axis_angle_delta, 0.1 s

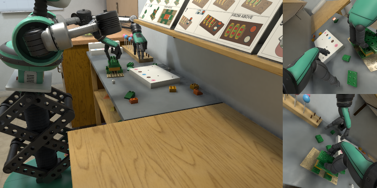R 431 119 903, 2 1 -100, 100 -9 1, 25, tips 16 25 124, 25 66 125, 8 65 125, -10 43 56, -22 42 51. L 589 124 905, 0 -1 -100, -1 100 -1, 96, tips 15 12 123, 24 -106 124, 6 -107 125, -10 -40 66, -22 -39 60. Base. Camera 161 -1233 1267, 29 87 -40, 95 -32 -1

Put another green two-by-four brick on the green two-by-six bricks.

right position: -0.1 0.2 -1.2; rotation: 0.00 0.03 1.00 0.5; gripper: 1.0; thumb: 0.4 3.9 -1.7; index: -0.3 -2.0 -0.7; middle: -0.2 -1.9 -0.8; ring: 0.0 0.0 0.0; little: 0.1 -0.1 0.1
left position: 0.1 0.1 -0.1; rotation: -0.39 0.92 0.03 0.1; thumb: -0.1 0.0 0.0; index: 0.1 -0.1 0.0; middle: 0.0 0.0 -0.1; ring: 0.0 0.0 0.0; little: 0.0 0.0 0.0
base: 0.0 0.0 0.0
